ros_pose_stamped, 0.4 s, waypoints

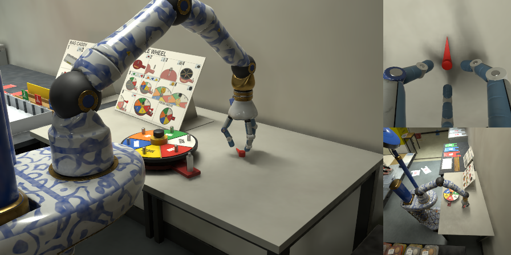R 607 -58 45, -1 -2 -100, 48 -88 1, 52, tips 0 -34 147, 29 17 147, -29 18 147. Base. Camera -428 -812 576, 68 64 -35, 68 -73 -2
pose: {position: {x: 0.6073, y: -0.0575, z: 0.0453}, orientation: {x: 0.969, y: 0.246, z: -0.007, w: 0.009}}
gripper: {position: 0.0518}
thumb: {thumb_x: 0.0000, thumb_y: -0.0343, thumb_z: 0.1465}
index: {index_x: 0.0292, index_y: 0.0173, index_z: 0.1466}
middle: {middle_x: -0.0286, middle_y: 0.0175, middle_z: 0.1466}
base: {forward: 0.0000, left: 0.0000, turn_left: 0.000}

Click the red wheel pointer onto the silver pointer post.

pose: {position: {x: 0.6078, y: -0.0563, z: 0.0413}, orientation: {x: 0.969, y: 0.247, z: -0.003, w: 0.006}}
gripper: {position: 0.0436}
thumb: {thumb_x: 0.0000, thumb_y: -0.0293, thumb_z: 0.1465}
index: {index_x: 0.0252, index_y: 0.0143, index_z: 0.1466}
middle: {middle_x: -0.0246, middle_y: 0.0145, middle_z: 0.1466}
base: {forward: 0.0001, left: 0.0000, turn_left: 0.000}
